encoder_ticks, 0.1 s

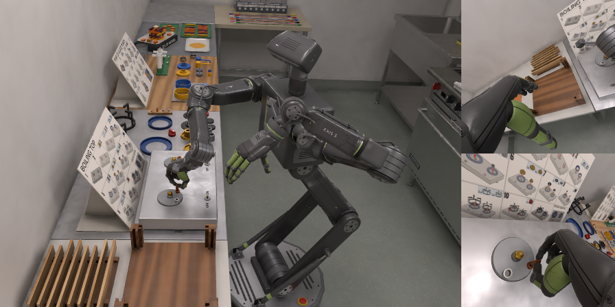R joints 94 -11 -102 72 -107 108 -43, 479 66 93, 0 -1 -100, 54 -84 0, 0, tips 17 35 106, 19 55 108, 6 45 66, -10 42 58, -21 41 53. L joints 34 111 4 120 109 -80 30, 333 375 353, 0 0 -100, -100 0 0, 96, tips 15 12 123, 21 -106 124, 4 -106 125, -13 -107 122, -28 -104 102. Torso joints 403. Base. Camera 706 1287 1060, -27 -79 -55, -95 29 5
3118,1922,893,2863,832,3274,1559,0,17,35,106,19,55,108,6,45,66,-10,42,58,-21,41,53,2432,3311,2094,3415,3283,1136,2388,96,15,12,123,21,-106,124,4,-106,125,-13,-107,122,-28,-104,102,403,0,0,2048

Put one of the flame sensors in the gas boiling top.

3098,1925,906,2864,807,3284,1558,0,18,39,104,20,52,106,6,45,65,-10,42,58,-21,41,53,2434,3310,2092,3416,3282,1136,2388,96,15,12,123,21,-106,124,4,-106,125,-13,-107,122,-28,-104,102,404,0,0,2048
